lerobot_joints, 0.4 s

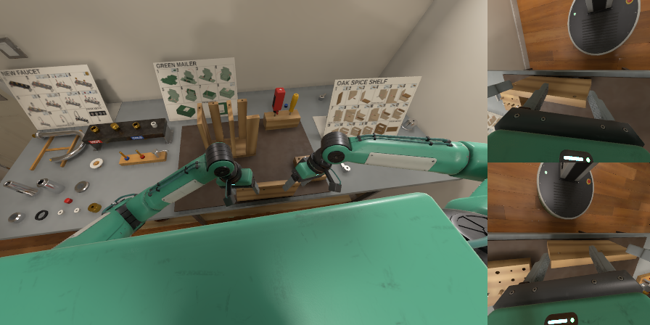R joints 58 73 -85 136 77 -64 48, 339 -239 143, -8 32 -94, -22 92 33, 80. L joints 34 16 -63 124 52 -102 69, 343 -50 145, -9 -32 -94, 25 91 -33, 80. Torso joints 790. Base. Head -9 58. Camera 123 -12 706, 52 -8 -85, -15 -99 0
{"right_j1.pos": 57.6, "right_j2.pos": 72.9, "right_j3.pos": -85.1, "right_j4.pos": 136.5, "right_j5.pos": 77.4, "right_j6.pos": -64.3, "right_j7.pos": 47.8, "right_grip.pos": 73, "left_j1.pos": 34.5, "left_j2.pos": 15.8, "left_j3.pos": -62.8, "left_j4.pos": 123.8, "left_j5.pos": 52.0, "left_j6.pos": -101.5, "left_j7.pos": 69.1, "left_grip.pos": 73, "t1.pos": 790.0, "forward.pos": 0.0, "left.pos": 0.0, "turn_left.pos": 0.0, "pan.pos": -8.6, "tilt.pos": 58.2}

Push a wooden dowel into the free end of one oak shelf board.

{"right_j1.pos": 59.6, "right_j2.pos": 76.2, "right_j3.pos": -83.3, "right_j4.pos": 138.1, "right_j5.pos": 82.1, "right_j6.pos": -65.6, "right_j7.pos": 45.2, "right_grip.pos": 73, "left_j1.pos": 38.5, "left_j2.pos": 17.7, "left_j3.pos": -63.6, "left_j4.pos": 126.6, "left_j5.pos": 56.5, "left_j6.pos": -101.0, "left_j7.pos": 72.0, "left_grip.pos": 73, "t1.pos": 791.1, "forward.pos": 0.0, "left.pos": 0.0, "turn_left.pos": 0.0, "pan.pos": -8.6, "tilt.pos": 58.2}
